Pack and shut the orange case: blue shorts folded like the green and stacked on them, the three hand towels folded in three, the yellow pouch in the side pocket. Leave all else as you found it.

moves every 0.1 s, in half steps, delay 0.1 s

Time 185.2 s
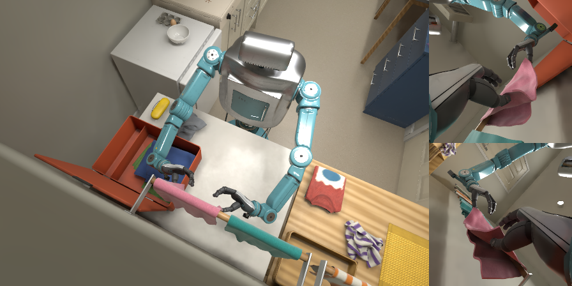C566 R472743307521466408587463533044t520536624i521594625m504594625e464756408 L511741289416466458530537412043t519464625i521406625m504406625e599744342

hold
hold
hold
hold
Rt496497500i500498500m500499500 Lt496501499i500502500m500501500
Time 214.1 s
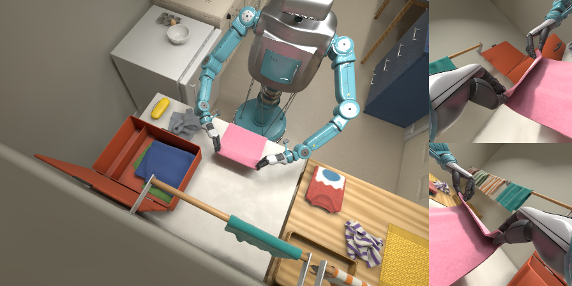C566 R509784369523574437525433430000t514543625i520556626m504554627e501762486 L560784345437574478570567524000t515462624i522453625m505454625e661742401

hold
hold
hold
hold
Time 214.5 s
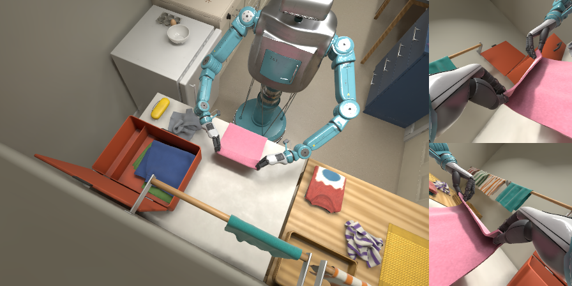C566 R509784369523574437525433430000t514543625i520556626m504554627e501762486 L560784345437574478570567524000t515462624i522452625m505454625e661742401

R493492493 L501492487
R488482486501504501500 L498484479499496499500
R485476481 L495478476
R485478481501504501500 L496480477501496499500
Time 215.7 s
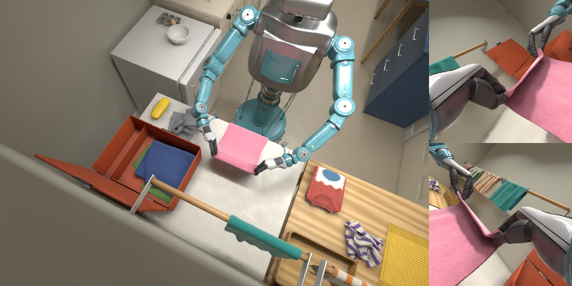C566 R505775359520574436522433429000t514543625i520556626m504554627e504753474 L555775334438574475569567527000t515462624i522453625m505454625e649735399

R490514488 L499512483
R494526500 L504524493
R497532506 L507532498
R497534506 L507534501
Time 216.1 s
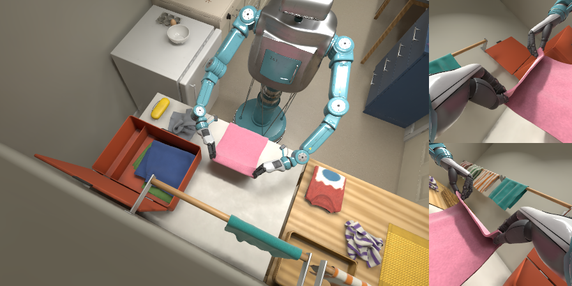C566 R504778357520574436521433429000t514543625i520556626m504554627e507753472 L554778332438574474569567527000t515462624i522452625m505454625e645738401

R497534506 L510534501
R500532506 L510534501
R500528511 L511530505
R502526516 L512526511
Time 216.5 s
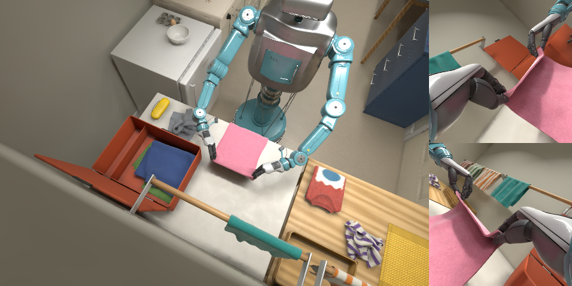C566 R504785358520574436521433429000t514543625i520556626m504554627e509756472 L555785334438574474569567527000t515462624i522452625m505454625e645742402

R502522518499500501500 L515522514500500500500
R503522520 L515522514
R503522520499500501500e491520524 L515522514500500503500
R502522518 L513520512
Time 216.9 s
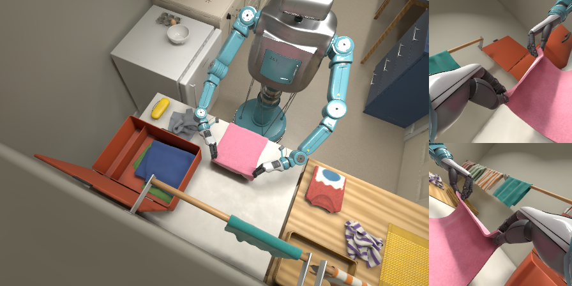C566 R506789362520574435522432430000t514543625i520556626m504554627e508760477 L557789337437574475569568527000t515462624i522452625m505454625e649745403

R499514513500500500500 L512514508
hold
hold
hold
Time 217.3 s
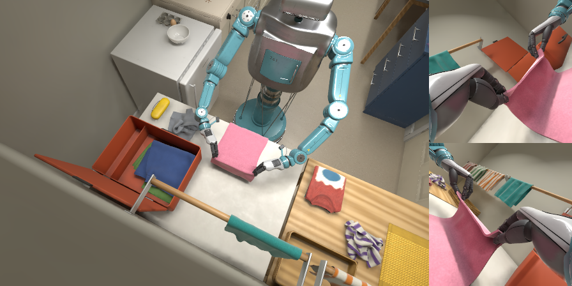C566 R507791364520573435522432430000t514543625i520556626m504554627e508762478 L557791339436573475568568527000t515462624i522452625m505454625e651747403

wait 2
R494488495 L504488490
R493474490 L501474484
R490464488 L501466482500498497500
R490464488 L499466483
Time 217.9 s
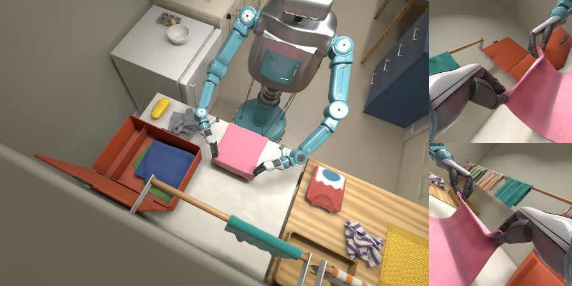C566 R506788362521573435522432430000t514543625i520556626m504554627e507760477 L557788338436573475568568527000t515462624i522453625m505454625e650744402

R490464488501502501500 L499464483
R488466489 L499464483
R487464488 L499464483
R488464486501504501500 L499466483501496499500
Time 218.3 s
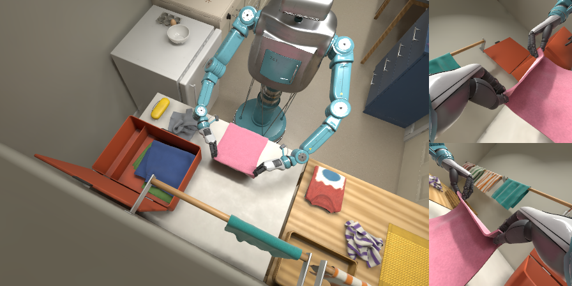C566 R505781360520574435522432430000t514543625i520556626m504554627e505756475 L556780335437574475568568527000t515462624i522452625m505454625e650739400

R490464488 L498464482
R488466489 L499466483
R487464488 L499464483
R490470488 L499470483500498497500
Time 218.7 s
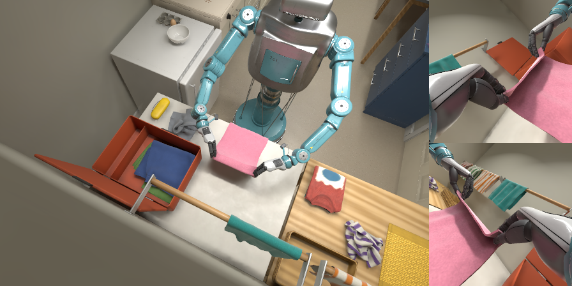C566 R504773357519574436522433429000t514543625i520556626m504554627e504751473 L555773333438574475568567528000t515462624i522452625m505454625e648734399

R491492492501502501500 L501492487
R494518497 L503518491
R494532500 L505534494
R494536500 L505536494
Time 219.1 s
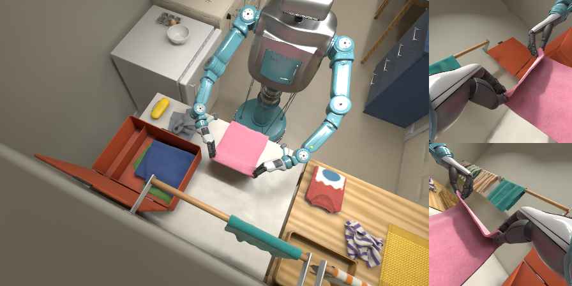C566 R503773356519574436522433429000t514543625i520556626m504554627e506751471 L554773331438574475569567528000t515462624i522452625m505454625e645734400

R494536500 L506534497
R496536502 L506536497
R499534507 L508532500
R500530511500500500500 L511530505499498501500
